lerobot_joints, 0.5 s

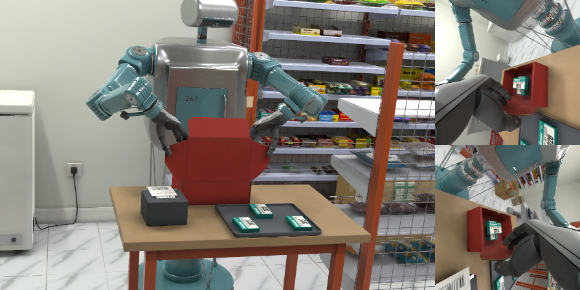R joints 66 32 -37 74 93 -94 -102, 561 -179 980, 37 24 -90, -57 82 -1, 40, tips 15 20 124, 21 74 126, 4 75 125. L joints 74 30 -56 76 100 -80 -95, 560 104 980, 37 -24 -90, 57 82 2, 40, tips 15 -19 125, 21 -74 125, 4 -74 125. Torso joints 299. Base. Camera 2354 -548 1462, -93 26 -24, 25 96 7
{"right_j1.pos": 65.8, "right_j2.pos": 31.7, "right_j3.pos": -37.3, "right_j4.pos": 74.4, "right_j5.pos": 93.1, "right_j6.pos": -93.7, "right_j7.pos": -101.6, "right_grip.pos": 41, "right_thumb_x.pos": 14.7, "right_thumb_y.pos": 19.7, "right_thumb_z.pos": 124.4, "right_index_x.pos": 21.1, "right_index_y.pos": 74.1, "right_index_z.pos": 125.6, "right_middle_x.pos": 4.2, "right_middle_y.pos": 74.7, "right_middle_z.pos": 125.5, "left_j1.pos": 74.2, "left_j2.pos": 29.8, "left_j3.pos": -55.9, "left_j4.pos": 76.0, "left_j5.pos": 100.1, "left_j6.pos": -80.2, "left_j7.pos": -95.3, "left_grip.pos": 42, "left_thumb_x.pos": 15.2, "left_thumb_y.pos": -19.0, "left_thumb_z.pos": 124.7, "left_index_x.pos": 20.8, "left_index_y.pos": -74.4, "left_index_z.pos": 125.3, "left_middle_x.pos": 3.7, "left_middle_y.pos": -74.4, "left_middle_z.pos": 125.0, "t1.pos": 299.3, "forward.pos": 0.0, "left.pos": 0.0, "turn_left.pos": 0.0}

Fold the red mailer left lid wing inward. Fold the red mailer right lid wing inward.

{"right_j1.pos": 54.8, "right_j2.pos": 39.1, "right_j3.pos": -35.1, "right_j4.pos": 100.7, "right_j5.pos": 76.8, "right_j6.pos": -75.8, "right_j7.pos": -61.9, "right_grip.pos": 41, "right_thumb_x.pos": 14.7, "right_thumb_y.pos": 19.5, "right_thumb_z.pos": 124.4, "right_index_x.pos": 21.0, "right_index_y.pos": 74.1, "right_index_z.pos": 125.8, "right_middle_x.pos": 4.2, "right_middle_y.pos": 74.7, "right_middle_z.pos": 125.5, "left_j1.pos": 70.6, "left_j2.pos": 38.1, "left_j3.pos": -60.2, "left_j4.pos": 100.5, "left_j5.pos": 77.7, "left_j6.pos": -61.8, "left_j7.pos": -48.7, "left_grip.pos": 42, "left_thumb_x.pos": 15.2, "left_thumb_y.pos": -19.5, "left_thumb_z.pos": 124.2, "left_index_x.pos": 20.8, "left_index_y.pos": -74.3, "left_index_z.pos": 125.3, "left_middle_x.pos": 3.7, "left_middle_y.pos": -74.4, "left_middle_z.pos": 124.9, "t1.pos": 299.7, "forward.pos": 0.1, "left.pos": -0.1, "turn_left.pos": 0.0}
